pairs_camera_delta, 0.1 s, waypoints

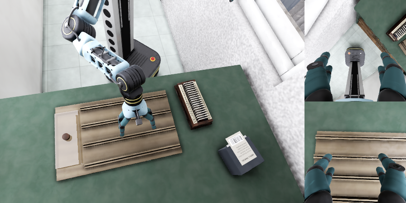R -58 94 674, 3 73 68, -96 20 -18, 106, tips 19 -61 131, 19 61 131, -19 61 131, -19 -61 131. L 319 -446 685, -10 39 92, -54 75 -38, 112, tips 19 66 131, 19 -66 131, -19 -66 131, -19 66 131. Base. Camera 759, 10 -39 -92

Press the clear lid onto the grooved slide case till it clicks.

R: position x=-114 y=+11 z=-15 rotation rx=+0.8 ry=-0.4 rz=+1.0 grip=+1 index index_x=+0 index_y=+0 index_z=+0 middle middle_x=+0 middle_y=+0 middle_z=+0 ring ring_x=+0 ring_y=+0 ring_z=+0 | L: position x=+0 y=+0 z=+0 rotation rx=-0.1 ry=+0.1 rz=+0.0 | base forward=+0 left=+0 turn_left=+0.0
